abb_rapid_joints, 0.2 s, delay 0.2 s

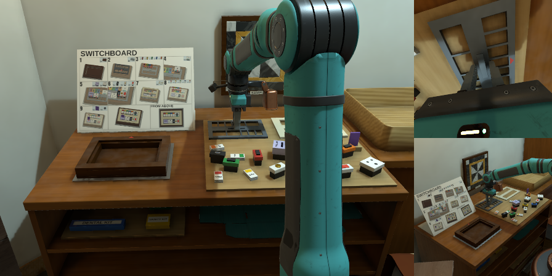R joints -15 11 103 0 66 96, 720 177 810, 0 0 -100, 99 15 0, 28. Camera -379 145 1318, 88 11 -46, 12 -99 -1
MoveAbsJ [-15.0,11.1,102.6,0.1,66.0,96.4], vmax, fine, tool0;
g_MoveTo 28.0;

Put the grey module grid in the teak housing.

MoveAbsJ [-15.0,11.1,102.7,0.1,65.8,96.5], vmax, fine, tool0;
g_MoveTo 0.0;
